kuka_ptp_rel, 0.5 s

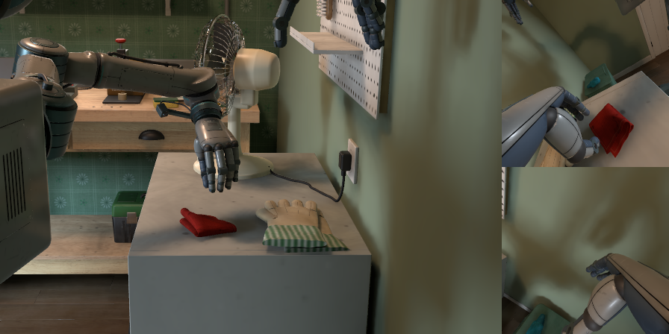R joints 146 -2 73 61 93 93 -161, 504 145 425, 0 0 -100, 97 25 0, 93, tips 15 -10 122, 21 103 119, 4 105 123, -13 105 119, -28 101 98. L joints 71 125 93 87 -1 -103 -70, 239 572 87, 8 -12 -99, -53 84 -14, 41, tips 15 -19 122, 21 -76 123, 4 -75 123, -13 -76 119, -27 -78 107. Torso joints 826. Camera 592 -723 501, -20 94 -27, 98 21 2

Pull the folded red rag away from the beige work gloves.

R: PTP_REL {A1 0.07, A2 0.15, A3 0.01, A4 0.08, A5 0.03, A6 0.03, A7 -0.05}
L: PTP_REL {A1 15.69, A2 1.90, A3 -4.84, A4 5.62, A5 -10.56, A6 -0.99, A7 10.44}
L: GRIP(30.9)
L: SET_thumb({thumb_x 0.9, thumb_y -9.1, thumb_z -1.0})
L: SET_index({index_x 0.0, index_y 6.1, index_z 0.0})
L: SET_middle({middle_x 0.0, middle_y 2.2, middle_z 0.0})
L: SET_ring({ring_x 0.0, ring_y 2.1, ring_z 0.0})
L: SET_little({little_x 0.0, little_y 3.0, little_z 1.0})
